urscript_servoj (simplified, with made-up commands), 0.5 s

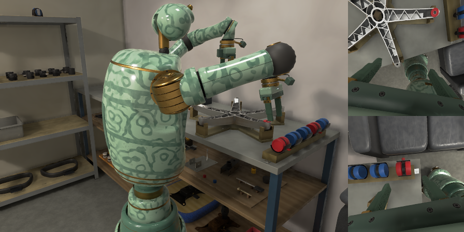R joints 117 11 -105 87 -116 106 -88, 516 -45 185, 14 -18 -97, -79 -62 0, 75. L joints 134 51 -96 113 164 -126 106, 402 225 323, 0 0 -100, -3 -100 0, 110. Torso joints 299. Base. Camera -32 -969 495, 14 95 -29, 99 -15 -2
right: servoj([2.0427, 0.1861, -1.8308, 1.5201, -2.0203, 1.8524, -1.5393])
right: rq_move(81)
left: servoj([2.3403, 0.8854, -1.6735, 1.9725, 2.8544, -2.1979, 1.8576])
left: rq_move(0)
set_torso([0.299])
set_base([0.000, 0.000, 0.0000])

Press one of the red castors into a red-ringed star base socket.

right: servoj([1.9766, 0.1214, -1.8690, 1.4487, -2.0622, 1.8415, -1.4045])
